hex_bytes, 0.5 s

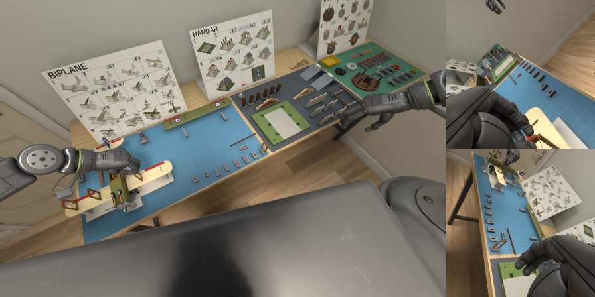R 384 379 276, 0 100 0, -95 1 30, 50, tips 13 8 104, 20 70 105, 5 70 105, -8 34 55, -18 33 50. L -288 488 180, 11 99 5, -92 12 -38, 3, tips 13 -30 104, 20 -46 105, 5 -46 105, -9 -36 47, -19 -35 43. Base. Head -12 62. Camera 1424, 0 88 47, 100 0 0

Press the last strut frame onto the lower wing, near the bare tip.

8047FE7FF80080080060680080080080080080080080080080080080080080080086A40F7AF7B68037D0D417FF8338107FD7CD8097FF7BF80980281A85780B812853800800800800800
